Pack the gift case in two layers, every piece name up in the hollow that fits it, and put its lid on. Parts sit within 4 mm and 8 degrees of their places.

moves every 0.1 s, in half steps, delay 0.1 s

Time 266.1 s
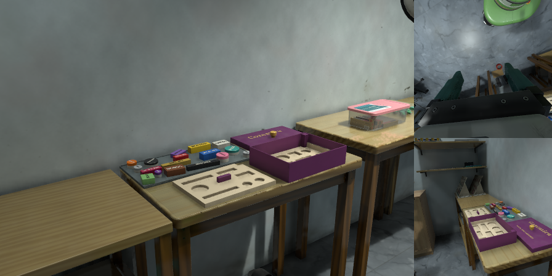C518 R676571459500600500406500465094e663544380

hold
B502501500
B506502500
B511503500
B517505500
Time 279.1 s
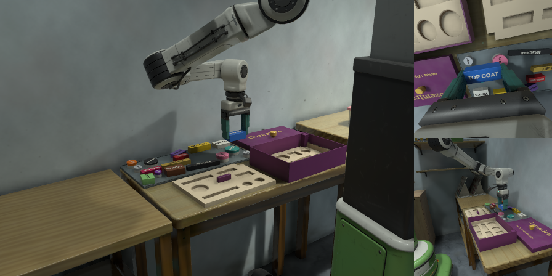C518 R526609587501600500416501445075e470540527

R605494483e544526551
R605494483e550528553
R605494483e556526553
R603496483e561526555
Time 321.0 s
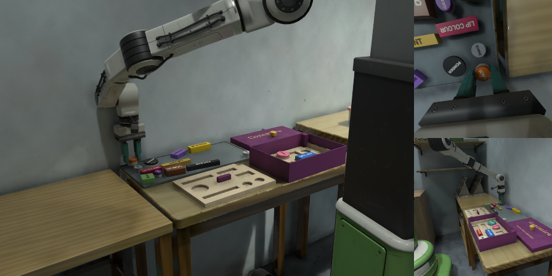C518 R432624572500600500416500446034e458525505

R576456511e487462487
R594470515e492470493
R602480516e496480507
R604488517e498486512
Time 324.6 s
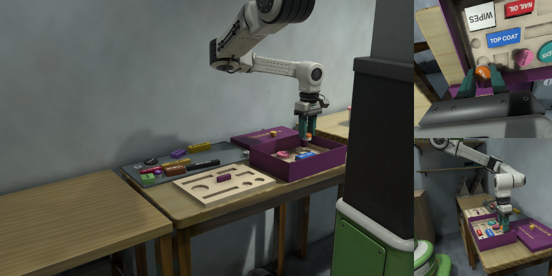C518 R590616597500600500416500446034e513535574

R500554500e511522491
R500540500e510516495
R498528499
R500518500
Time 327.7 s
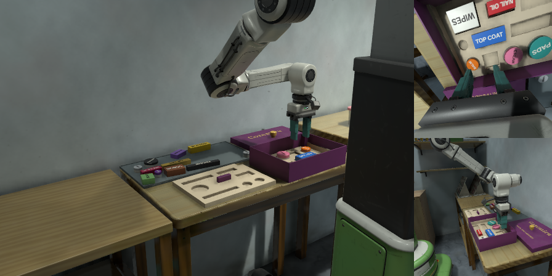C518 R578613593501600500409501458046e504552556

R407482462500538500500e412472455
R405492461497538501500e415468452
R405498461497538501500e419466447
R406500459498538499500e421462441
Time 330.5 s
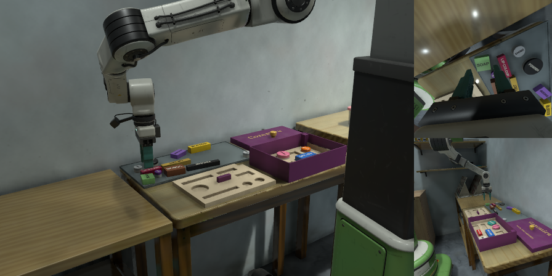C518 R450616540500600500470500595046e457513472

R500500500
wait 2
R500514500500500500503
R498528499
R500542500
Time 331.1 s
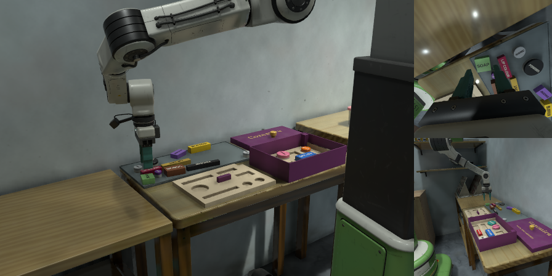C518 R449617540500600500470500595046e457513472

R500546500
R500540500
R500528500e501514509
R500514500
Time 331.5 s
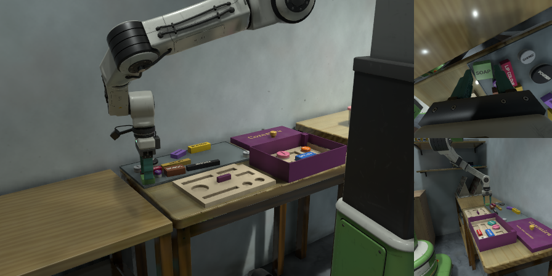C518 R449626540500600499470501595049e458520474

hold
hold
R502500501500500500487
hold
hold
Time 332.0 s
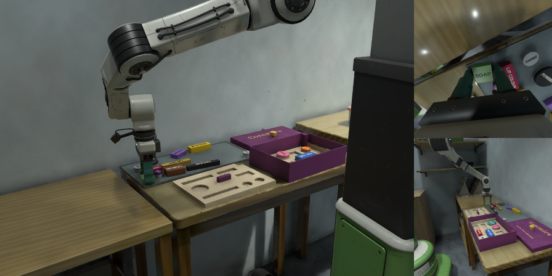C518 R449628540500600500470500595049e458520475

hold
hold
hold
R500496500
R500476500
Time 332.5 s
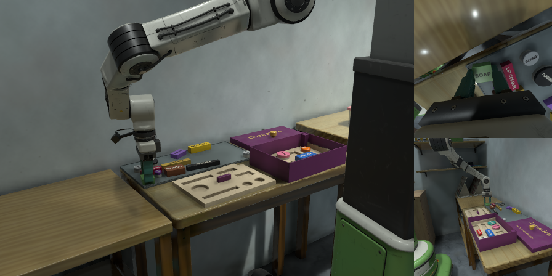C518 R449628540500600500470500595039e458521475

R500452500
R506432502
R519426506
R550440519498498499500e489456507
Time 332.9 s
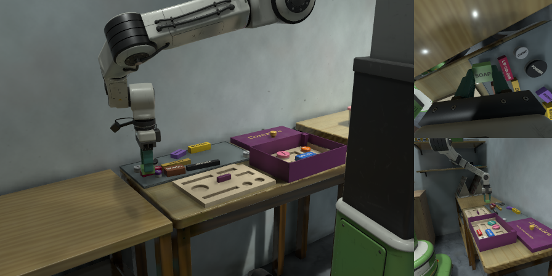C518 R451615541500600500470500595039e457512472

R582460532498496499500
R600478541500494500500
R602488541500494500500
R606494543500494500500
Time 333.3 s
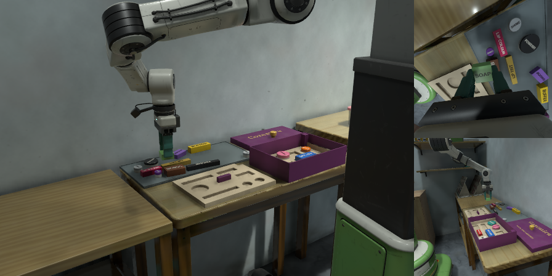C518 R468610547499600499466500594039e455509476

R606496543500494500500e495522564
R607496541501492498500e498526567
R607496541501492498500
R606496543500494500500
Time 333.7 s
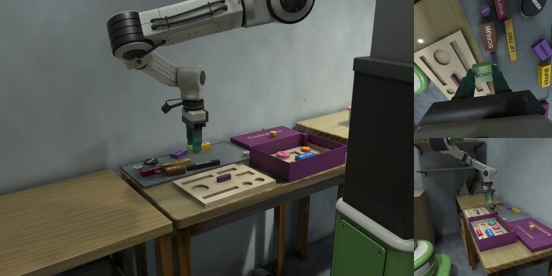C518 R490609556500600499462500592039e454514489

R606496543500494500500
R607496541500492500500
R605496540500492500500
R606496543500494500500
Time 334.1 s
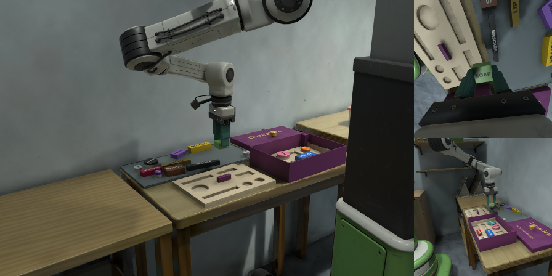C518 R513608565500600499457500590039e457523506

R606496543500494500500
R605496540500492500500e549538597
R605496540501492498500
R606496543503494499500
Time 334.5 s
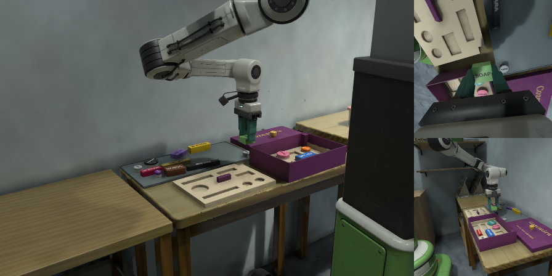C518 R535607574500600499452500588039e466532527

R606496543502494501500
R606496543500494500500
R604496542500492500500
R603498539e583516577
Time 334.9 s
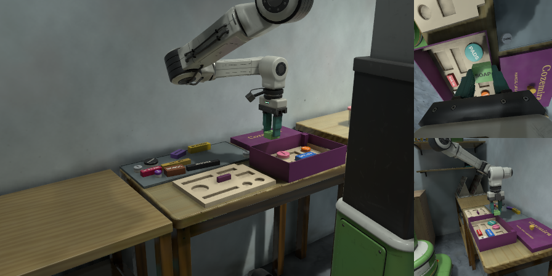C518 R557607583500600499448501585039e481540546

R599504538503496499500e582512568
R576514530503496499500
R550520519
R522516510
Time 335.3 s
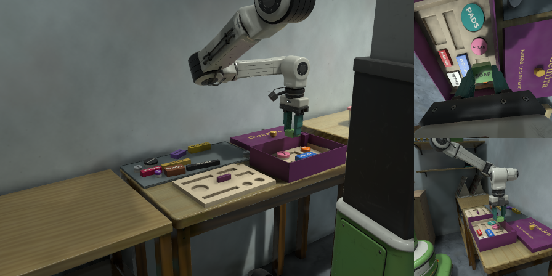C518 R576609590500600500445500584039e498543560

R507506504
hold
hold
R500518500
R500540500
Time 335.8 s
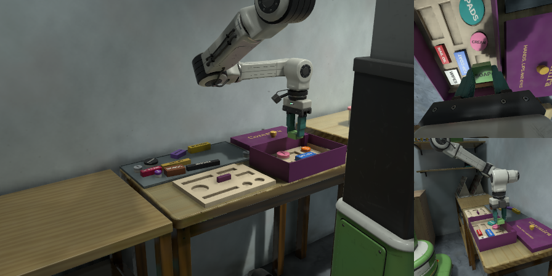C518 R578611591500600500445500584039e501545560

R503556499
R501562498
R500554500
R500540500
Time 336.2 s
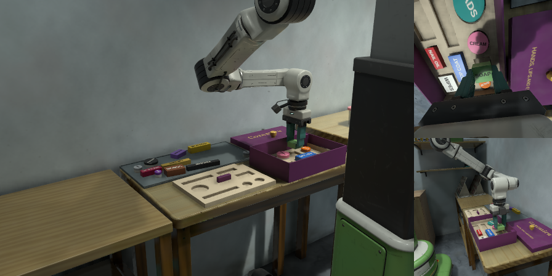C518 R578621591500600500445500584039e503549558

R500528500
R500520500
hold
hold
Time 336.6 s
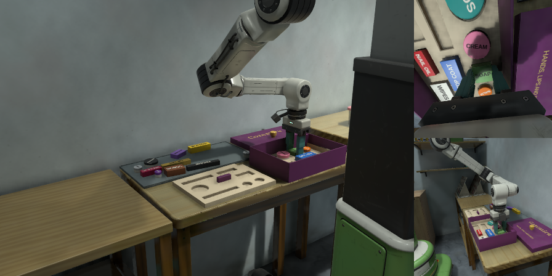C518 R578628591500600500445500584039e504552557

hold
R500482500e496488507
R500466500e492482510
R498458499e490482509
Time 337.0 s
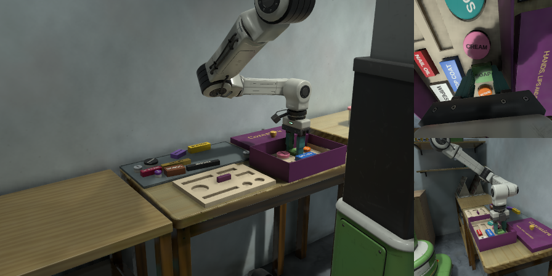C518 R578627591500600500445500584039e504551557

R499462497498500499500e491486508
R500474500
hold
hold
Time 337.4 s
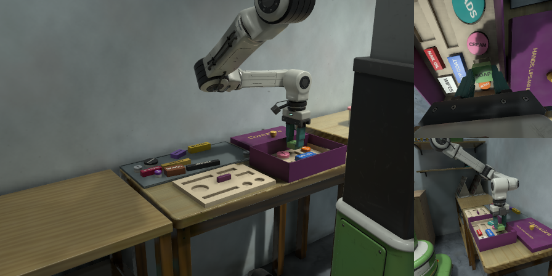C518 R578620591500600500445500584039e502548559

R501500498
R501502498
R502510501
R502518501
R502524501
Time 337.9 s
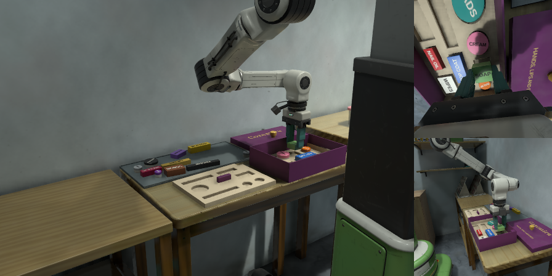C518 R578622591500600500445500584039e503549558

R500524500
R500522500
R500520500
R500516500
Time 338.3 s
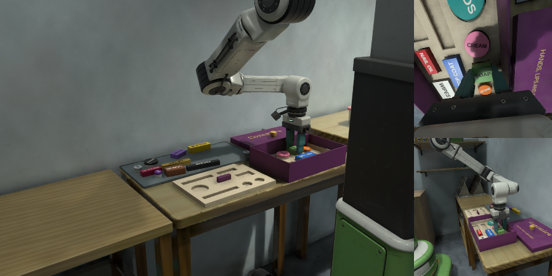C518 R578626591500600500445500584039e504551558

R500512500
hold
hold
hold
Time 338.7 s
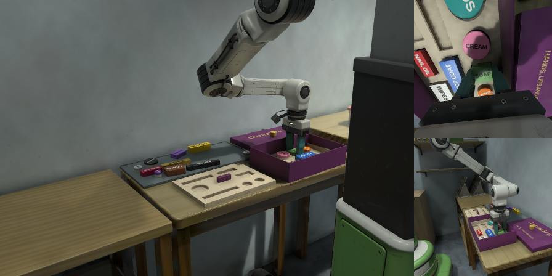C518 R578628591500600500445500584039e504552557

R500482500
R498464499498500499500
R498458499
R500462500
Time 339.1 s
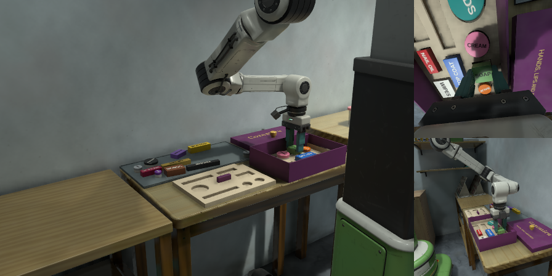C518 R578624591501600499445501584039e504551557

R500476500
hold
hold
hold
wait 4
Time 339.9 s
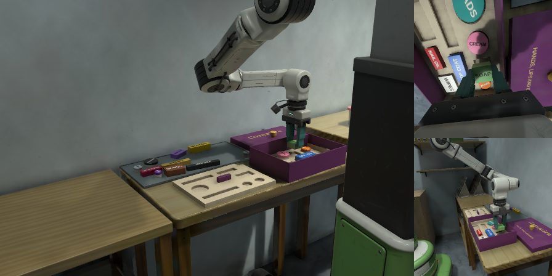C518 R578620591500600499445501584039e503549558

R503510499
R504522499
R502526501
R500524500e506502500
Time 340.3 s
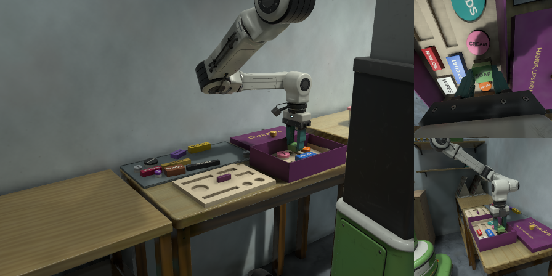C518 R578623591500600499445501584039e503550558

R500522500
R500520500
R500516500
R500512500
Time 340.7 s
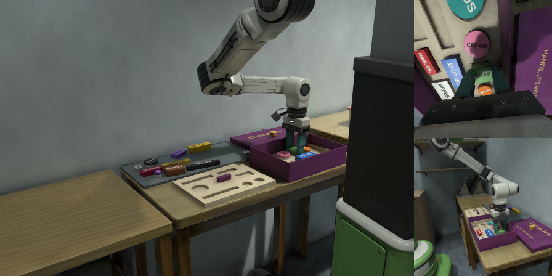C518 R578627591500600499445501584039e504551558

R502504501
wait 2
R500500500
R500500500500500500510
R500500500500500500507
hold
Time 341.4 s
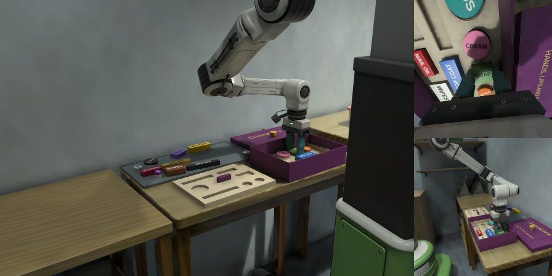C518 R578628591500600499446501584039e505552557

hold
R500496500
R500478500
R501454498
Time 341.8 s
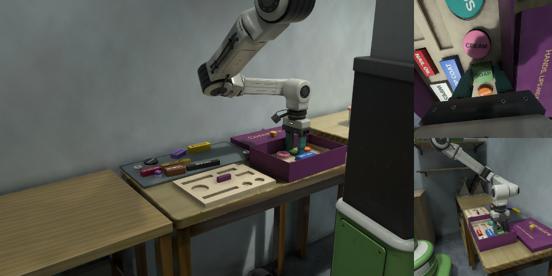C518 R578628591500600499446501584046e505551557

R499430497
R494416498
R473420493498502499500
R449438482e447466488
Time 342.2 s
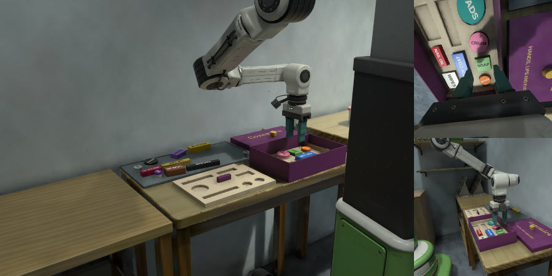C518 R577613591501600499446501584046e502547559

R424460474500502500500
R407478468499504502500
R397494467499506502500
R397502467500506500500
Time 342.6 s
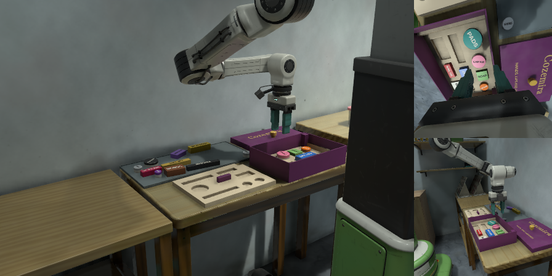C518 R560605585500600499448501585046e488541552

R398506465500504500500e426474420
R398506465500504500500e432470420
R397508467500504500500e439468418
R397508467500504500500
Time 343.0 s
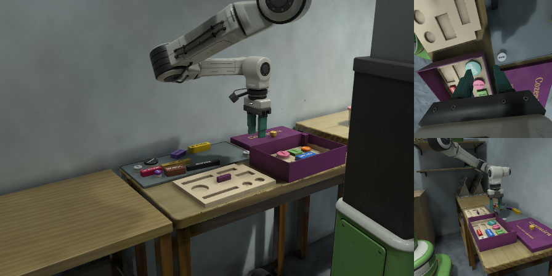C518 R536607577500600499451501587046e469534531

R397508467500504500500
R398508465499506502500
R398506465499506502500
R399506467500504500500
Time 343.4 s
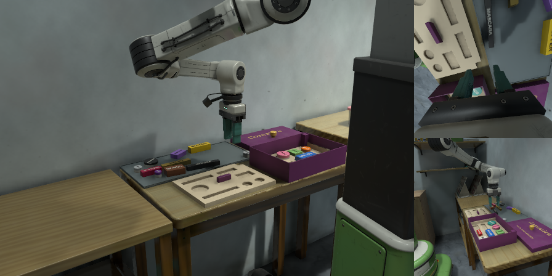C518 R516608571500600499454501589046e461529517

R397508467500504500500
R397508467500504500500
R397508467500504500500
R397508467500504500500e492468438
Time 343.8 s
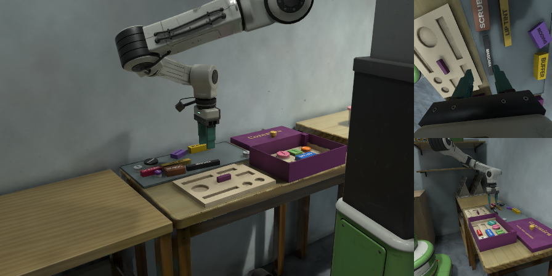C518 R494610564500600499457501590046e456523499

R399510467500504500500
R405514468500504500500
R430522476
R456524485
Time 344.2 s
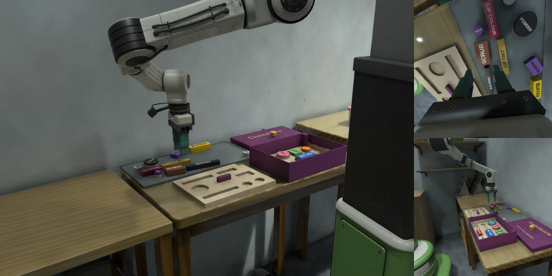C518 R474613557500600499459501591046e455518487

R479518493
hold
hold
hold
hold
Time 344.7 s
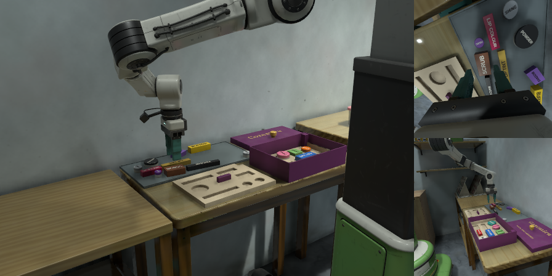C518 R470616556500600499460501591046e456519484

R500514500
R500530500
R501544498500502500500
R500546500
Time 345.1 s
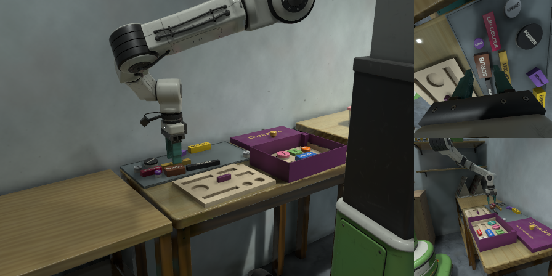C518 R470622556500600499460501592046e457522485

R500540500
R500530500
R501516498
R500504500
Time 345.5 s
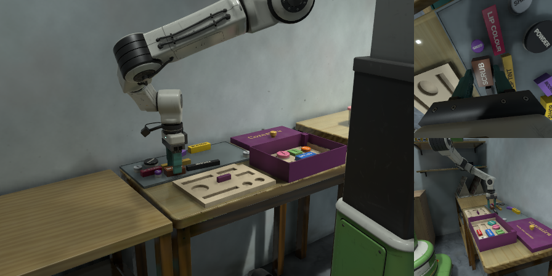C518 R470628556500600499460501592046e458527486

hold
hold
hold
R500498500502500501486
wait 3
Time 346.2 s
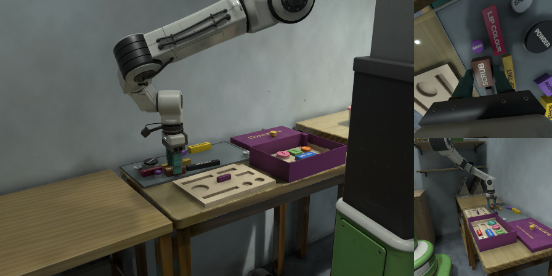C518 R470628556500600500460500592046e458527486

hold
hold
R500496500
R503480499498500499500
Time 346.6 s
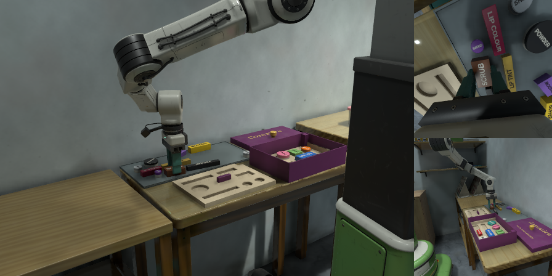C518 R470628556500600500460500592035e458527486

R505460498e489468502
R520442498e488462498
R541434497498498499500e489462496
R566442497498496499500
